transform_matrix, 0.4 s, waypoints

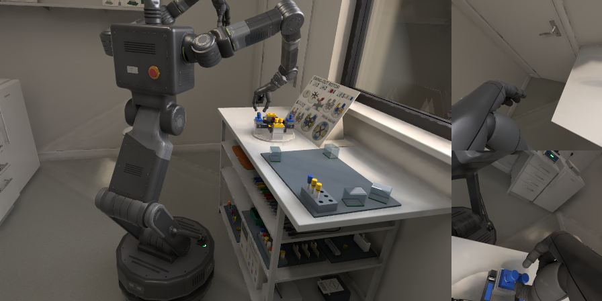R 344 -354 967, -1 3 -100, -23 97 4, 12, tips 15 27 124, 15 67 125, 6 43 67, -10 40 61, -22 40 55. L 500 -69 1338, 0 0 -100, -100 0 0, 96, tips 15 12 123, 21 -106 124, 4 -106 125, -13 -107 122, -28 -104 102. Base. Camera -1015 -754 1367, 84 36 -41, 41 -91 4
right matrix: -0.974 -0.225 -0.011 0.344 -0.226 0.974 0.034 -0.354 0.003 0.035 -0.999 0.967; gripper: 0.012; thumb: 0.015 0.027 0.124; index: 0.015 0.067 0.125; middle: 0.006 0.043 0.067; ring: -0.010 0.040 0.061; little: -0.022 0.040 0.055
left matrix: 0.000 -1.000 0.001 0.500 -1.000 0.000 -0.002 -0.069 0.002 -0.001 -1.000 1.338; gripper: 0.096; thumb: 0.015 0.012 0.123; index: 0.021 -0.106 0.124; middle: 0.004 -0.106 0.125; ring: -0.013 -0.107 0.122; little: -0.028 -0.104 0.102
base: 0.000 0.000 0.000

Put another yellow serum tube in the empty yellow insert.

right matrix: -0.954 -0.300 -0.011 0.208 -0.300 0.954 0.021 -0.449 0.005 0.023 -1.000 0.967; gripper: 0.014; thumb: 0.015 0.026 0.124; middle: 0.006 0.043 0.073; ring: -0.010 0.040 0.065; little: -0.021 0.039 0.060
left matrix: 0.000 -1.000 0.001 0.500 -1.000 0.000 -0.003 -0.070 0.003 -0.001 -1.000 1.338
